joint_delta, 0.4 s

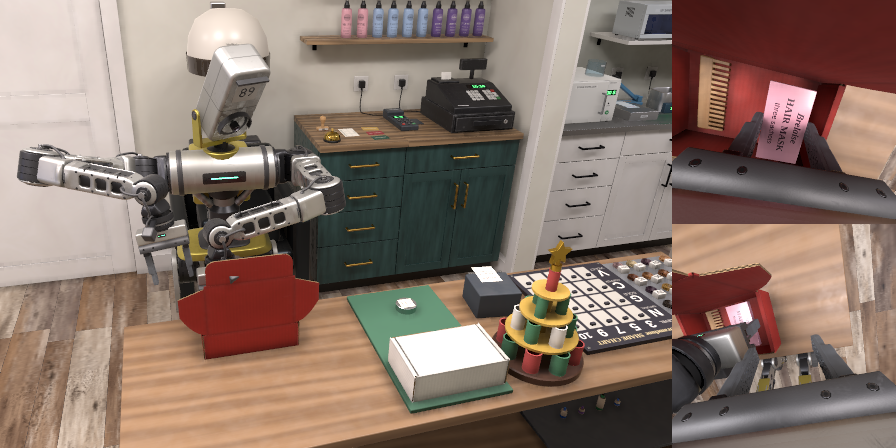R joints 122 48 -110 116 105 -73 64, 415 -153 183, 17 14 -97, 2 -99 -14, 70. L joints 96 6 -100 87 89 -80 83, 444 -43 75, 13 0 -99, 3 -100 0, 54. Torso joints 404. Base. Camera 1635 -110 906, -86 25 -44, 26 97 3

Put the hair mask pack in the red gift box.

L446493468487448542508498 B500500500
